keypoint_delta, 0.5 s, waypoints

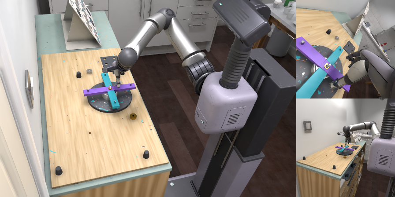R -66 786 975, -4 100 -1, -29 0 96, 56, tips 13 -7 104, 13 86 104, 5 36 63, -8 34 55. Base. Camera 898, 6 67 74, 100 -9 0

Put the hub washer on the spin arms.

R437506568516499542491499455t500520487i500479487m500500500r500500500 B500500500
